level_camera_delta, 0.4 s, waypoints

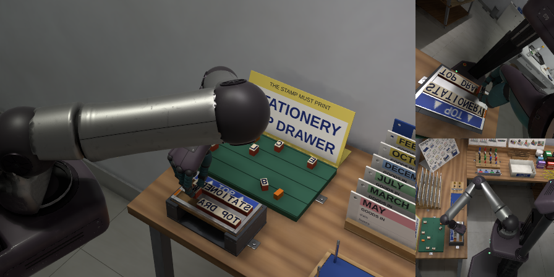R -53 993 941, 0 100 0, -62 0 -78, 8, tips 15 31 124, 16 62 125, 6 45 63, -10 43 56, -22 42 51. Base. Camera 1087, -2 67 74, 100 3 0

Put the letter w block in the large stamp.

R500505498499497500492t502517495i502483494m500500500r500500500l501499501 B500500500
